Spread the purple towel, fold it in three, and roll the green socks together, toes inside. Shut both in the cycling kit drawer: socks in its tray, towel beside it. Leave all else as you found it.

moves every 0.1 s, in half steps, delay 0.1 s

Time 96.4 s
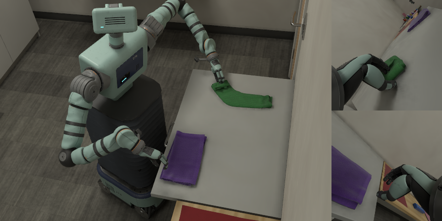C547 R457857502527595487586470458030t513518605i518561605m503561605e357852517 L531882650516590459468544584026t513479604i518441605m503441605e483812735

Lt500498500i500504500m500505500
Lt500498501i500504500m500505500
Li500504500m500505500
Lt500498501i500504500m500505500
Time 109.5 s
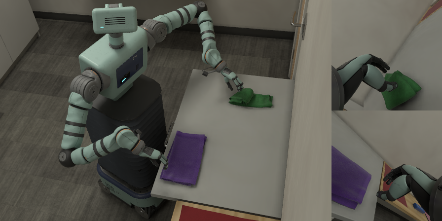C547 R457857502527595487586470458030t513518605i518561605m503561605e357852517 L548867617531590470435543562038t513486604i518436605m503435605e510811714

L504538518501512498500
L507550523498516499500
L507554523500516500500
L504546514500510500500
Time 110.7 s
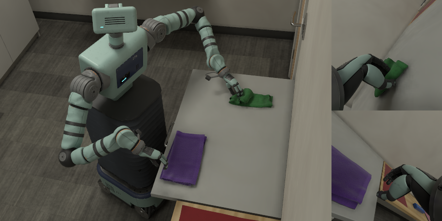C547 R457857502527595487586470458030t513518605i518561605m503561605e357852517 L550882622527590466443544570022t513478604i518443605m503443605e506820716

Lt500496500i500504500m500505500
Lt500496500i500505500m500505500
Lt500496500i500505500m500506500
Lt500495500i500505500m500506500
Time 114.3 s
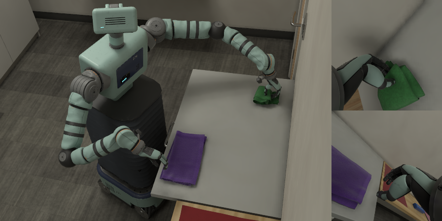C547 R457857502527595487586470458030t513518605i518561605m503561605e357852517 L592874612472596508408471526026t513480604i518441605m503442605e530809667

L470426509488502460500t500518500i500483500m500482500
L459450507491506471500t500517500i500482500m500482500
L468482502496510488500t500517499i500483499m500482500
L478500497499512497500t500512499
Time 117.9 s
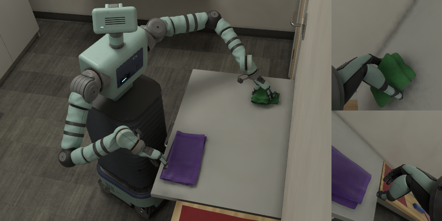C547 R457857502527595487586470458030t513518605i518561605m503561605e357852517 L582882617500600500413500548076t513505604i518417606m503416605e526809687

Lt500488500i500506499m500512500
Lt500488500i500507499m500512500
Lt500487500i500510500m500512500
Lt500488500i500511500m500512500
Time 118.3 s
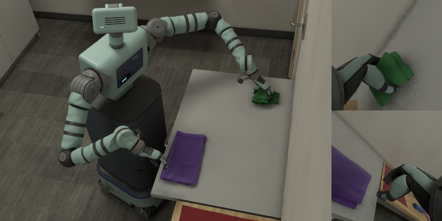C547 R457857502527595487586470458030t513518605i518561605m503561605e357852517 L582882617500600500413500548050t513491605i518428606m503431605e526809687

Lt500489500i500511500m500512500
Lt500490500i500512500m500512500
Lt500490500i500512500m500506500
Lt500496500i500507500m500505500
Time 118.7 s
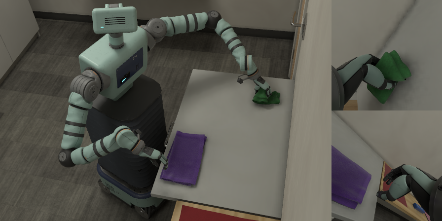C547 R457857502527595487586470458030t513518605i518561605m503561605e357852517 L582882617500600500413500548024t512480605i518441606m503445606e526809687

Lt500495499i500505499m500503499
Lt501493498i500507498m500504498
Lt502482494i499514496m500507497
Lt503473490i499518493m501510496
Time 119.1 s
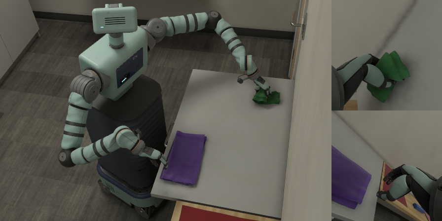C547 R457857502527595487586470458030t513518605i518561605m503561605e357852517 L582882617500600500413500548016t512476604i518448605m503448605e526809687

Lt503475490i499516493
Lt503478491i499515494
Lt503481493i499513495m500507498
Lt502484494i500512496m500506498
Lt502486495i500511496
Lt502489497i500508497m500505498
Lt501492498i500506498m500503499
Lt501494499i500505499
L497494501t501495499i500504499m500502499
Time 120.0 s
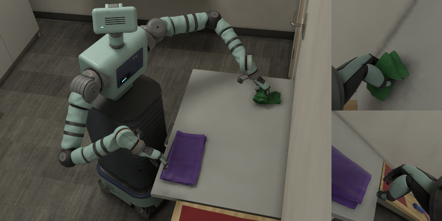C547 R457857502527595487586470458030t513518605i518561605m503561605e357852517 L582882617500600500413500548012t512474604i518450605m504450605e526809687

L497478503t501495499
L494462504t501496499i499503499
L490446503
L490438505
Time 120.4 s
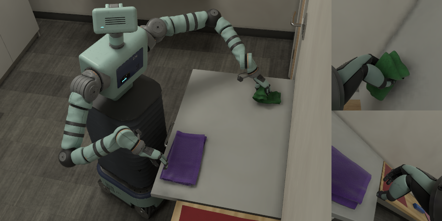C547 R457857502527595487586470458030t513518605i518561605m503561605e357852517 L581878617500600500413500548014t512476605i518449605m504449605e526807689

L490442505t501494499i500504499
L492454504t501492498i500505498m500503499
L495474502t501491498i500506498
L497490501t501492498
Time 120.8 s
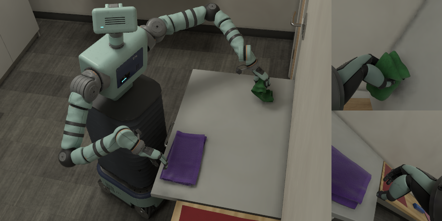C547 R457857502527595487586470458030t513518605i518561605m503561605e357852517 L580867618500600500413500548014t512476604i518449605m504449605e525801692

Lt501491498
hold
hold
R515500518499500497500 L484482497t501492498
R534506537497502497500t500502500i500498500m500498500 L471468492t501493498i500505499
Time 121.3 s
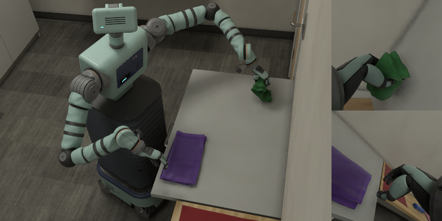C547 R457857502527595487586470458030t513518605i518561605m503561605e357852517 L580866618500600500413500548013t512475604i518450605m504449605e524801692

R548510552498504495500t500505499i500499500m500499500 L461456489
R559512562498504495500t501512497i500494499m500497499 L453452488500502500500
R563512568496502494500t500501500i500501500m501500500 L449456487t501494499i499504499
R563512570496502492500t500505499i500496499m500498499 L450464485500502500500
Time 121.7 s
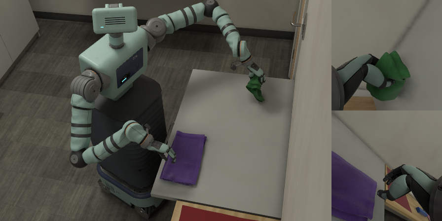C547 R469860514530594484583466456020t514525603i518558605m503559605e373862523 L570856615500600500413500549013t512475604i518450606m504449605e523795695

R563512570496504492500t499495502i500501501m500500501 L450476485m500502499
R563512568496504492500t499496501 L448488484499502502500t501495499e500490500
R563512568498502493500 L448494486499504502500t501496499i500503499m500502500e501494498
R563512568498502495500t500498500 L450494485e503496492
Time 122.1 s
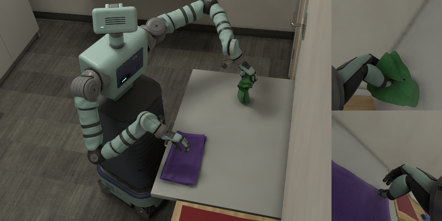C547 R482863527534592481581461455024t513522604i518558605m503559605e385868531 L561853612500600500413500550014t512476605i517449606m504449605e523793695

R563512568496504492500 L450494485500502500500t500496499i500502499
R561514567496504492500 L448494484t500497499m500501499
R561512567496502492500e558498535 L448496486500502500500
R560512565496502492500e561484512 L450494485t501495499i500503499m500502499
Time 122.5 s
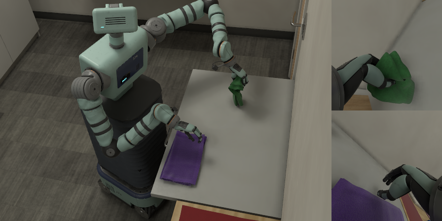C547 R497867542537590477577456454026t513520604i518559605m503559606e399871542 L550852609500600500414500551015t512477605i517449606m504449606e523792694

R550510553498502495500e552484509 L456496485t501491499i500506499m500503499
R537508540499502496500e539490515 L466496488500502500500t501487497i500508497m500505498
R518502521e521496512 L480496495i500508497
R502498507 L492496499t501491498i500506498m500504499
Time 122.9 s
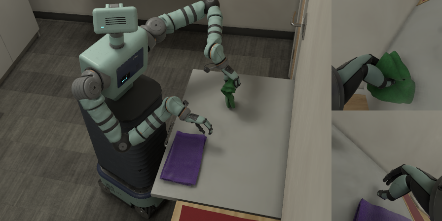C547 R510869555541588474574452453026t513520604i518559605m503559606e411868546 L541852606501600500415501553012t512475605i518450605m504450605e524793692

Lt501493498i500504499m500503499
Lt501495499m500502499
Lt500496499i499503499m500502499
Lt500496499
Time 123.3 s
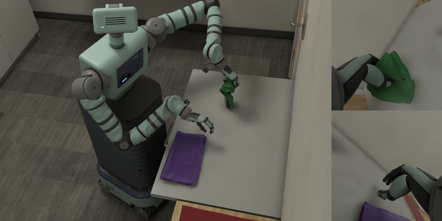C547 R510869556541588475574452453026t513520604i518559605m503559606e411869546 L540852606501600500415501553013t513475605i518449605m504450606e524793692

R499496497 Lt500496499
R497498497 Lt500497499i500503499m500502499
hold
Lt500495499
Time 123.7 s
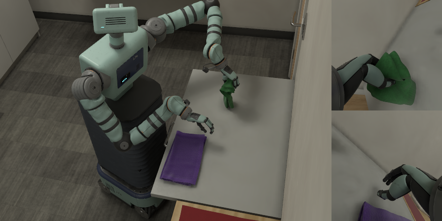C547 R510870555541588475574452453026t513520604i518559605m503559606e411868546 L541852606500600500415501553015t512477605i517449605m504450605e524793692

R498496499 Lt501492498i500505499m500503499
Lt501489498i500506498
hold
Lt501491498 B499499500
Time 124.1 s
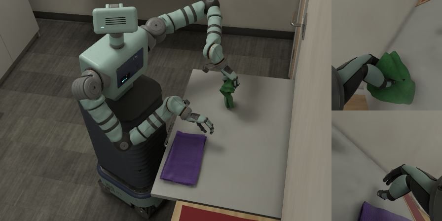C547 R510870555541588475574452453026t513520604i518559605m503559606e411868546 L541852606500600500415501553013t513476604i518450605m504450605e524793692

Lt501493498i500505499 B495496503
Lt500495499i500504499m500502499 B488490508
L492492499500500500500t500496499i499503499 B479483514
Lt500496499 B471477519
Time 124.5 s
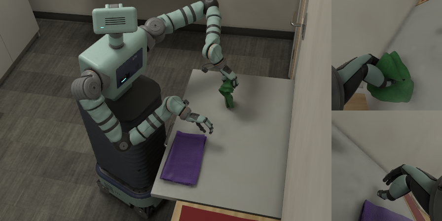C547 R507870557541588476575452455026t513520604i518559605m503559606e406869546 L537853608500600500414500551014t513476605i518449606m504449605e516793695

Lt500496499 B465471523
Lt501496500i500502500 B459466526
Lt501496499i500503499 B455463529
Lt501495499 B452460532
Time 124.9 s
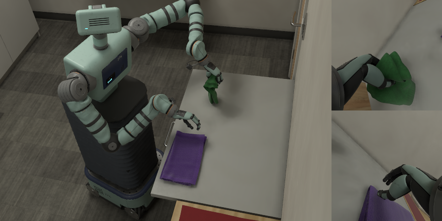C547 R490870564543588479578452460026t513520604i518559605m503559606e390869546 L516852617500600500411500545015t512477605i517449606m504450605e487793703

Li500503499 B450458533
Lt501496499 B449458533
Lt501495499 B451459532
B453461531
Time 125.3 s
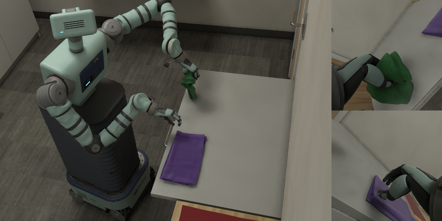C547 R467869571545588483582452469026t513520604i518559605m503559606e370868543 L487852627500600500407500536015t512477605i518449605m504450605e450793709

Li500503499 B457464528
Lt501494499i500504499 B462469525
B468474521
B475480517
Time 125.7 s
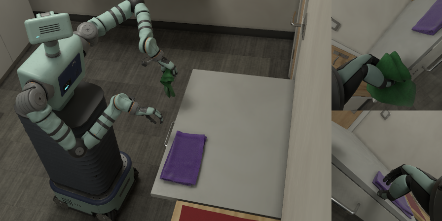C547 R448869576546588487584452476026t513520604i518559605m503559606e354868540 L463852633500600500404500528014t512476605i518449605m504450605e422793712

B482486511
Lt501495499i500503499 B490492506
Lt501496500i500502500
Lm500501500
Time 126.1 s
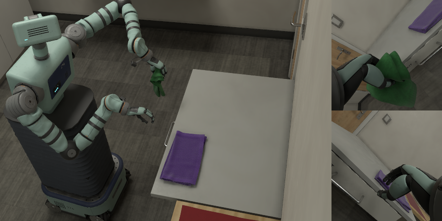C547 R441869577547588488585452478026t513520604i518559605m503559606e350868539 L454852635500600500403500525014t511476605i518450605m504450605e413793712

Lt501496499
Lm500502500
Li500503499
Lm500503499
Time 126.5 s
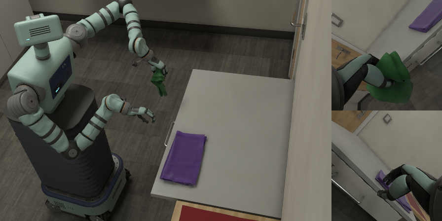C547 R442870577546588488585452478026t513520604i518559605m503559606e350868539 L455852635500600500403500525015t511477605i518449606m503449606e413793712

hold
hold
hold
hold
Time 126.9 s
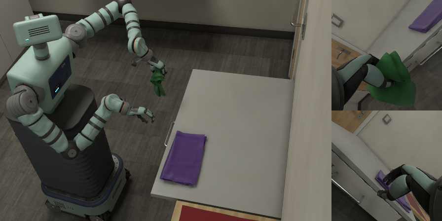C547 R441870577547588488585452478026t513520604i518559605m503559606e350868539 L455852635500600500403500525015t511477605i518449606m503450606e413793712

hold
hold
hold
hold
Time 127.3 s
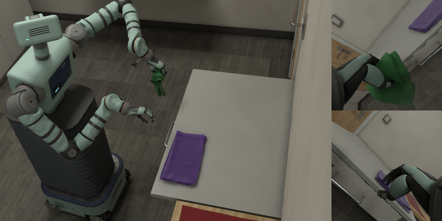C547 R441870577547588488585452478026t513520604i518559605m503559606e350868539 L455852635500600500403500525015t511477605i518449606m503450606e413793712

hold
hold
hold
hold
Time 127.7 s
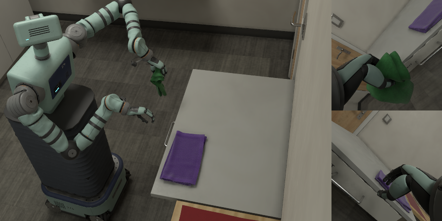C547 R441870577547588488585452478026t513520604i518559605m503559606e350868539 L455852635500600500403500525015t511477605i518449606m503450606e413793712

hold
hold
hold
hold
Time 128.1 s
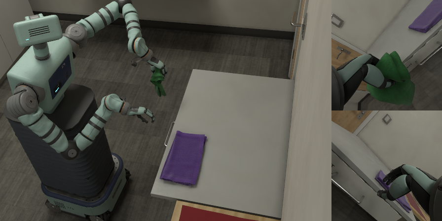C547 R441870577547588488585452478026t513520604i518559605m503559606e350868539 L455852635500600500403500525015t511477605i518449606m503450606e413793712

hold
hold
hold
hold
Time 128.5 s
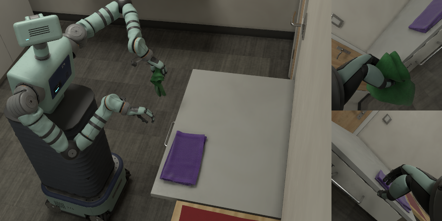C547 R441870577547588488585452478026t513520604i518559605m503559606e350868539 L455852635500600500403500525015t511477605i518449606m503450606e413793712

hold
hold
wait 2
R507524498
R518554498
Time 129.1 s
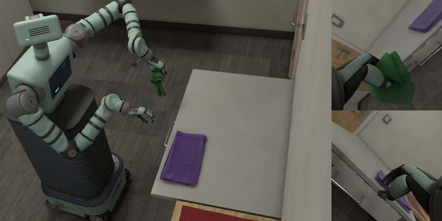C547 R442870577547588488585452478026t513520604i518559605m503559606e350868539 L455852635500600500403500525015t511477605i518449606m503450606e413793712

R525576496
R529588495e511492493
R531594496e518488498
R534596495500500500500e523488508
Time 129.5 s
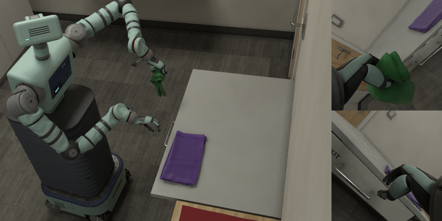C547 R448889576547588488585452478026t513520604i518559605m503559606e351868538 L455852635500600500403500525015t511477605i518449606m503450606e413793712

R536588493e528488518
R535578491e532484524
R529558491
R519536494
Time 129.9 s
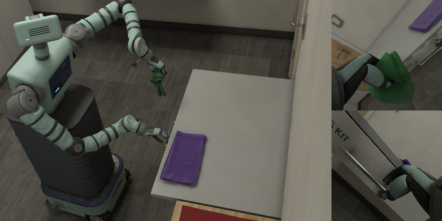C547 R456908575546588488585452478026t513520604i518559605m503559606e356865541 L455852635500600500403500525015t511477605i518449606m503450606e413793712

R508516496
hold
hold
Rt500503500i500497500m500497500
Rt500505500i500494500m500494500
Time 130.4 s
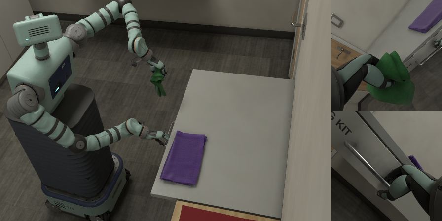C547 R458912574546588488585452478026t513520604i518558605m503559606e358864543 L455852635500600500403500525015t511477605i518449606m503450606e413793712

Rt500505500
Rt500504500i500494500m500494500
Rt500504500i500494500m500494500
Rt500504500i500494500m500494500
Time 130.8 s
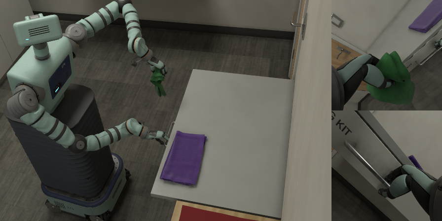C547 R458912574546588488585452478013t513526604i518552606m503552606e358864543 L455852635500600500403500525015t511477605i518449606m503450606e413793712

Rt500504500i500494500m500494500
Rt500504500i500494500m500494500
Rt500505500i500494499m500495499
Rt500505500i500498499
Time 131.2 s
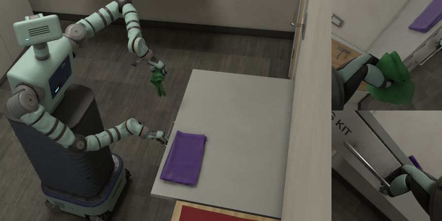C547 R458912574546588488585452478003t513530605i518547607m503544606e359864543 L455852635500600500403500525015t511477605i518449606m503450606e413793712

Rt500505500
Rt500502500i500496499
Rt501511495i499488496m500496498
Rt503522489i498480492m501493496
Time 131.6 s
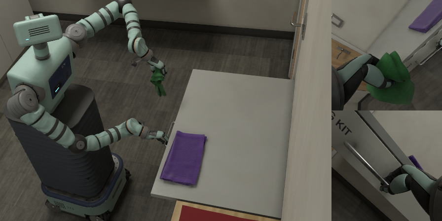C547 R458912574546588488585452478000t513534605i518546606m503542605e359864543 L455852635500600500403500525015t511477605i518449606m503450606e413793712

Rt504528483i497475487m501491494
Rt503526485
R493494502m500493496
R484494505m501495498
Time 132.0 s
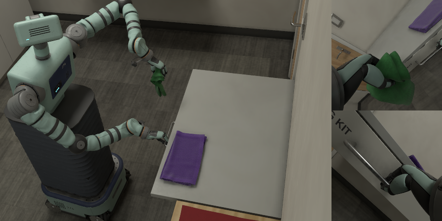C547 R458912574546588488585452478000t513538603i518544606m504538602e359864543 L455852635500600500403500525015t511477605i518449606m503450606e413793712

R470494509
R447494514t503523487i497475487m499493496
R428494520
R411494525e439532486
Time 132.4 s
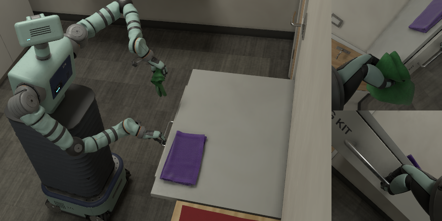C547 R452912576546588488585452478000t514539603i518546606m505538603e354866542 L456852635500600500403500525015t511477605i518449606m503450606e413793712

R400494527e433532486
R395494528501500503500e429530491
R396494526501500509500m499492495
R396494526503498516500
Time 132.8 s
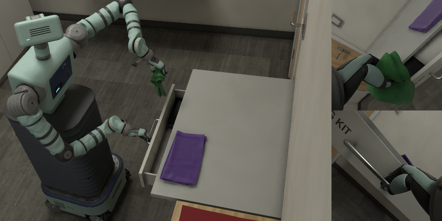C547 R433912581544589489586454477000t515539603i518546606m506538603e340873540 L455852635500600500403500525015t511477605i518449606m503450606e413793712

R397494524506498521500t501522488
R397494522506500521500e436516508
R400494521506500521500e439512511
R409494518506500521500e443510512
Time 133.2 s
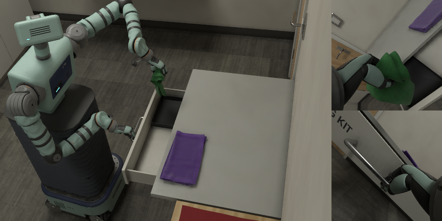C547 R410912588528596493593471476000t514539603i518545606m503538603e322878542 L455852635500600500403500525015t511477605i518449606m503450606e413793712

R423494514504500518500e451506513
R437494510502500513500t503524486i497476488m501495497e460504512
R449494506501500509500e470502509
R466494501
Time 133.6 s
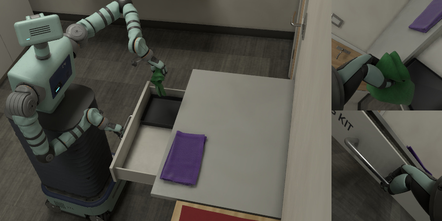C547 R397913591518598495595481476000t514539603i518546606m503537602e314879545 L455852635500600500403500525015t511477605i518449606m503450606e413793712

hold
hold
R489494494502502501500
hold
